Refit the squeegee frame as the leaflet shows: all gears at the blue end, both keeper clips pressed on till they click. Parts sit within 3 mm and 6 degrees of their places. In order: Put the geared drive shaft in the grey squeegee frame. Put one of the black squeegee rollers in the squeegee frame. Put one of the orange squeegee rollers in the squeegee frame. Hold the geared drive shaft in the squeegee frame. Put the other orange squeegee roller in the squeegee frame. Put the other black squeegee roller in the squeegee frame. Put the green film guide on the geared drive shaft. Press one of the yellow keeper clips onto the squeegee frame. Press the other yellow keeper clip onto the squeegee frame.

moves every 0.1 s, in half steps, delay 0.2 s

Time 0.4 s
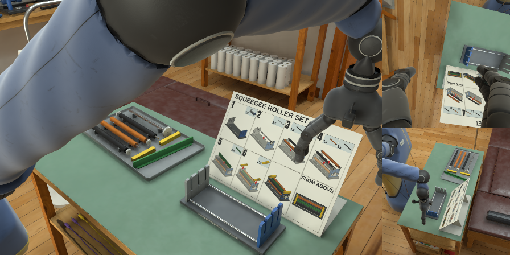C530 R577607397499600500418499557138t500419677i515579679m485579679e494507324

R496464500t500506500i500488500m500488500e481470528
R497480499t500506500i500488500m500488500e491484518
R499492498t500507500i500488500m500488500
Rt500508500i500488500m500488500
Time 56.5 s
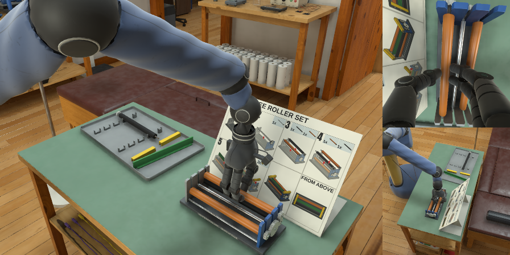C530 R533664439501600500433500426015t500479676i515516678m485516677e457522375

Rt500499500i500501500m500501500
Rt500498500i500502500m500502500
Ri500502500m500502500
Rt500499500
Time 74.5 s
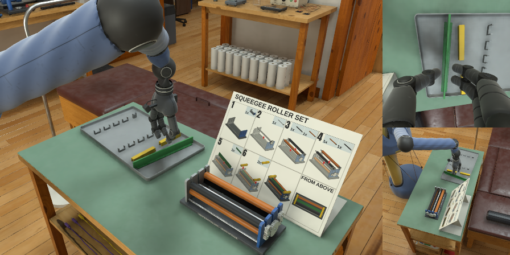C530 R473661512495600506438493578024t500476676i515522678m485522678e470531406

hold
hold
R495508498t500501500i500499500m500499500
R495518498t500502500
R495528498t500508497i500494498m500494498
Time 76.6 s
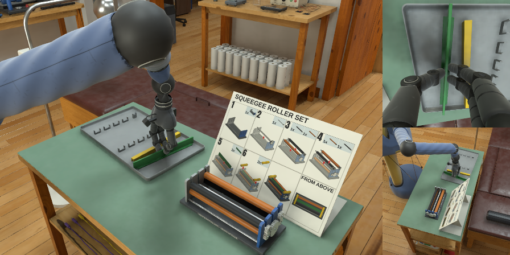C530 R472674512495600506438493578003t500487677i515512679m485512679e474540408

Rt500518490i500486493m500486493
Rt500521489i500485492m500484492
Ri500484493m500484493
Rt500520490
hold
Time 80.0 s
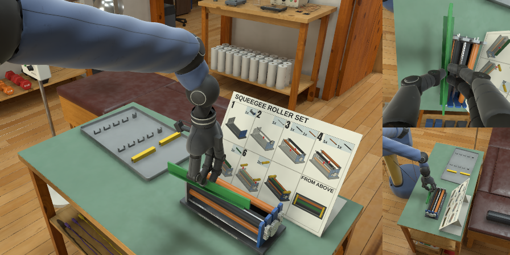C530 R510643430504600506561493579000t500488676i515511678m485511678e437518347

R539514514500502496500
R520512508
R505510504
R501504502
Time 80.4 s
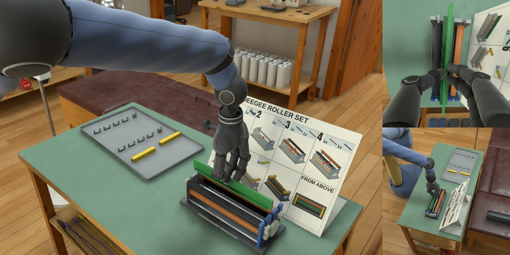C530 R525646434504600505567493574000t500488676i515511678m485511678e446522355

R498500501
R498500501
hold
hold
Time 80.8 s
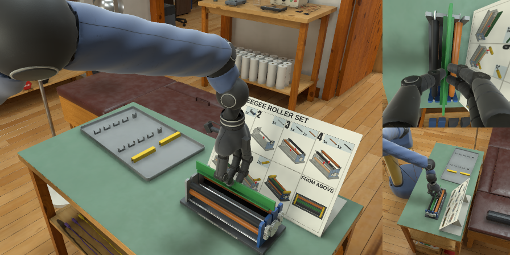C530 R526648435505600506567493574000t500488676i515511678m485511678e447523356

R497496499
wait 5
R498496501
hold
hold
hold
R496500500
R496502502
R498502501
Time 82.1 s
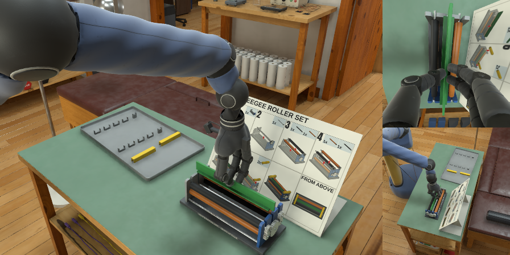C530 R526649435505600506567492574000t500488676i515511678m485511678e447524356

R498502501
R496506500
R496510500
R498512501
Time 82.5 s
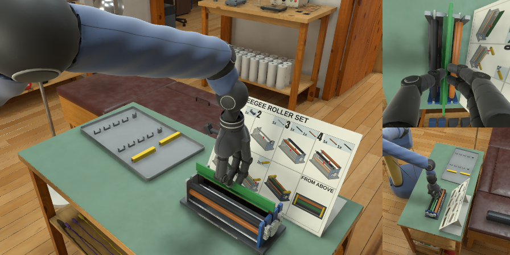C530 R526650435505600505567492574000t500488676i515511678m485511678e448524356

R498518501
R497530499
R497540499
R497536499
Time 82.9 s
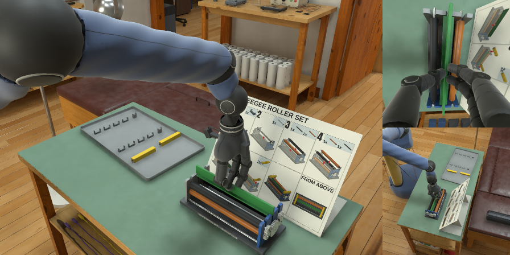C530 R526653435505600505567493574000t500488676i515511678m485511678e449526356

R498524501
R498510501
hold
hold
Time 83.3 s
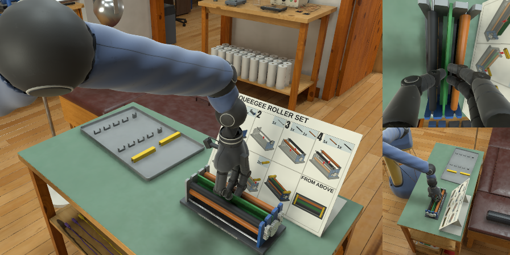C530 R526661435505600505567493574000t500488676i515511678m485511678e451529356

Rt500515493i500488495m500488495
Rt500505498i500496498m500496498
Rt500499500i500501500m500501500
Rt500498500i500502500m500502500
Rt500497500i500503500m500503500
Ri500503500m500503500
Rt500498500
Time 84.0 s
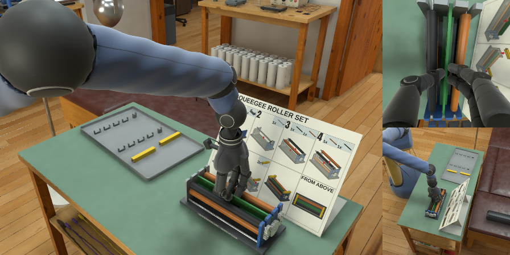C530 R526662435505600506567492574004t500486676i515513678m485513678e452530356

Rt500498500
R497494499t500497500
R496482500e499492507
R493466504
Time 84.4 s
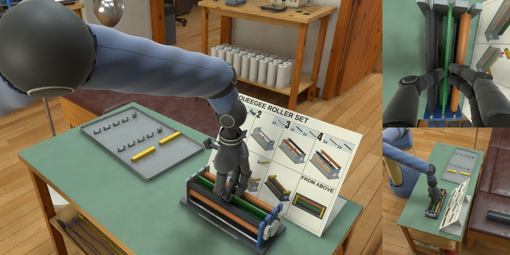C530 R526662436505600506567492574007t500485676i515515678m485515678e452530356

R480444517500498500500
R464432535500492500500i500501500m500501500
R443444559500476500500
R423468581498458501500
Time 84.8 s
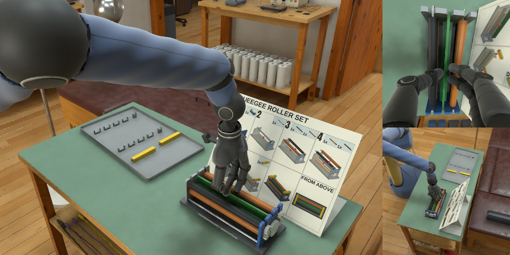C530 R524655437505600506566492575011t500482676i515515678m485515678e449526357

R413488593499444503500
R410500595499436503500
R410506595499432503500
R409508593498432501500
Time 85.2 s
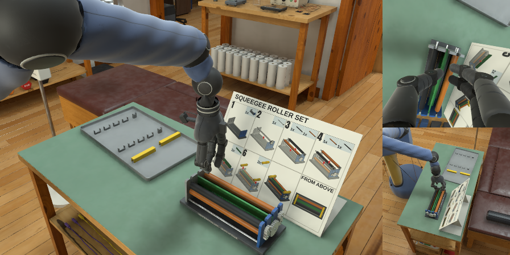C530 R509647453504600506543493590011t500482676i515516678m485516678e449521361

R409506593498432501500
R408506596498434501500
R408506596499434503500
R409508593499434503500e538514577
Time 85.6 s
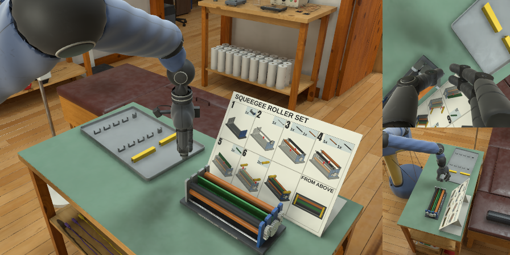C530 R490649473501600505494495600011t500482676i515516678m485516678e455521372

R415506588500438500500
R420504580500444500500
R425510576501456502500
R430520573501470502500e542548571
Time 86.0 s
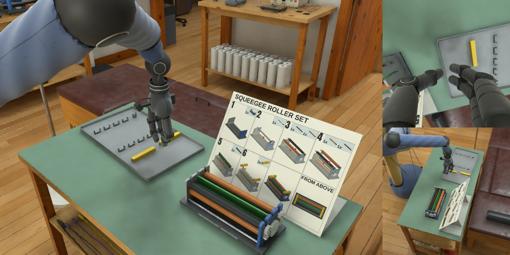C530 R471651493499600503448497586011t500482676i515516678m485516678e462523389

R442526558500484500500e542556562
R460530537e525534543
R478526518503498501500e513518525
R489516508
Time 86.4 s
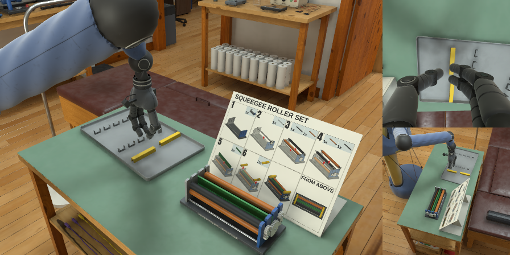C530 R456655508498600501429497570011t500482676i515516678m485516678e469530405

R496508502
hold
R497500499
R497500499
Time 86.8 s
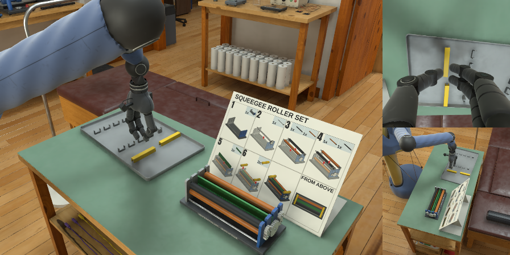C530 R454660511498600502428497570011t500482676i515516678m485516678e471532409

hold
hold
R497496499
hold
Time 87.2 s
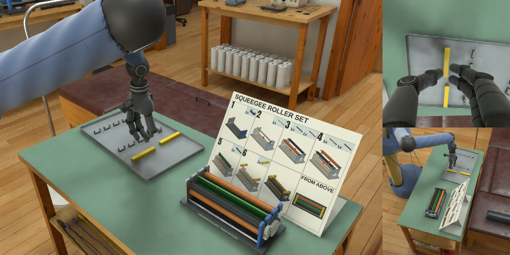C530 R454661511497600503428496570011t500482676i515516678m485516678e471532409

hold
R497510499t500492500i500508500m500508500
R495524498
R495538498
R495544498
R495544498
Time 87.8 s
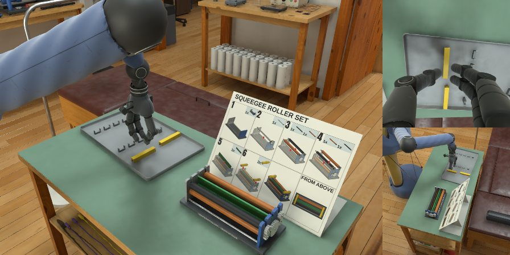C530 R453663511497600503428496570019t500478676i515520678m485520678e472534410

R495542498500498500500
R495534498
R496526500
R497514499
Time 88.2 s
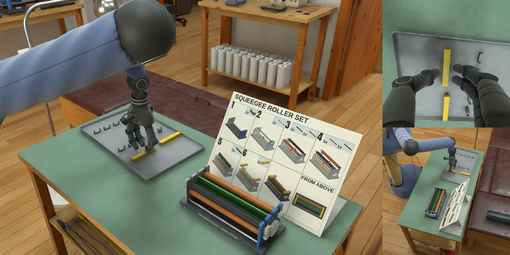C530 R453674511497600502428496569027t500474676i515524678m485524678e475540413

hold
hold
hold
R497496499t500503500i500496500m500496500
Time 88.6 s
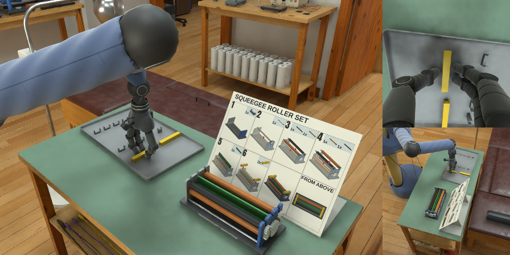C530 R452678511497600502428496569027t500474676i515524678m485524678e476543414

Rm500495500
Rt500504500i500496500
Rt500504500i500495500m500495500
Rm500495500
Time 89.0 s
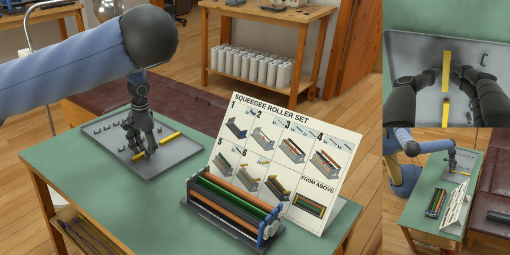C530 R452678511497600502428496569021t500477676i515521678m485521678e476543414

Rt500504501i500495500m500495500
Rt500499501i500495500m500499500
Rt500503499i500498499m500497499
Rt500511495i500492496m500491496
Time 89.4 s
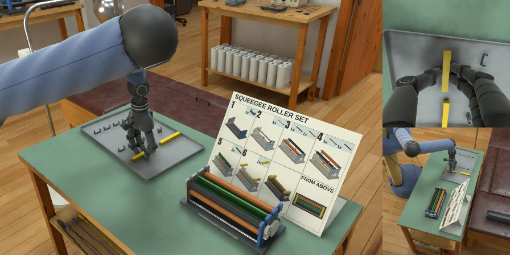C530 R452678511497600502428496569014t500480677i515517678m485517678e476543414

Rt500519491i500487494m500486494
Rt500520491i500485494m500484494
hold
hold
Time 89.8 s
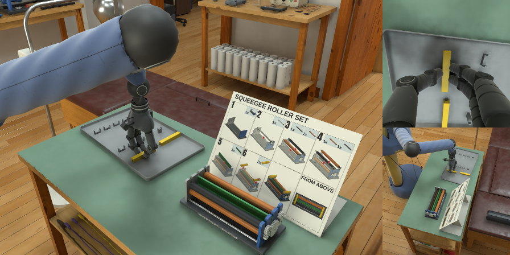C530 R452678511497600502428496569011t500482676i515516677m485515678e476543414

R499482498
R501464497
R504436491e482466475
R510416484e475454461
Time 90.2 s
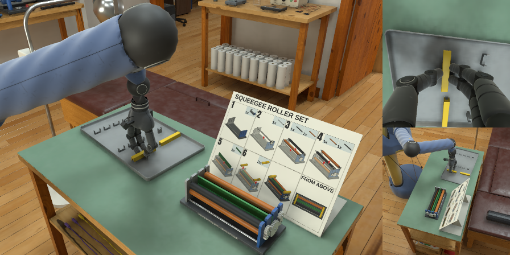C530 R453676511497600502428496569011t500482676i515515677m485515678e476542414

R521412471e473454449
R530420462e472460442
R542432451e469462437
R552444441500498500500e466464435
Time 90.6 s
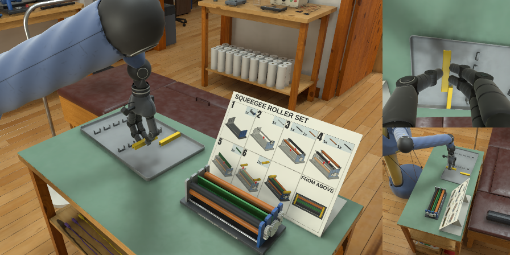C530 R456659506497600503428496569011t500482676i515515677m485515678e471533405

R560456430
R565468423499498498500
R570478418497498499500
R573486419
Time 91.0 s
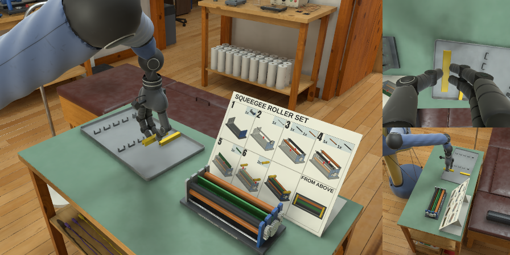C530 R467649495497600503427495568011t500482676i515515677m485515678e463524389

R571492420
R570492418499498498500
R570494418
R568498419
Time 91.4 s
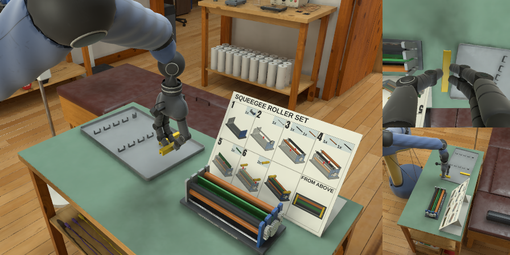C530 R485647476497600503426496567011t500482676i515515677m485515678e456520377

R560504430
R546510446
R527514465
R511514483
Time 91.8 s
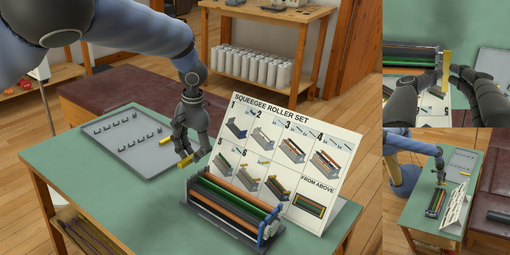C530 R499647460497600503426495567011t500482676i515515677m485515678e450517369

R503510494
R499504498
R497500499
R497498499
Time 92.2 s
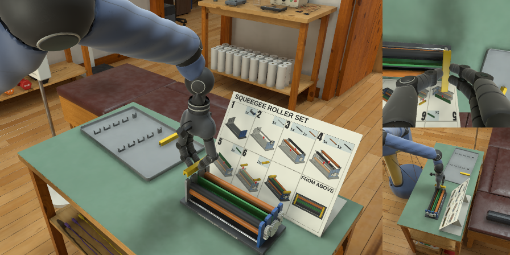C530 R502651457497600502426496567011t500482676i515515677m485515678e450518368

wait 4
R497502499502498499500
R497506499504498498500
R497506499
R497506499502500499500
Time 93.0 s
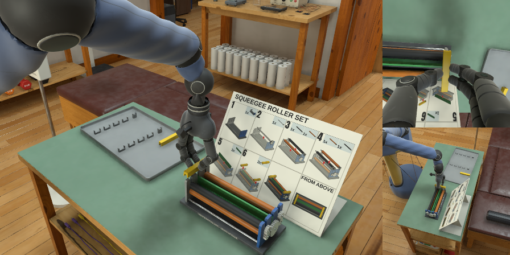C530 R502651457497600503425496566011t500482676i515515677m485515678e451518368

R497508499
R499510498
R499510498
R497510499
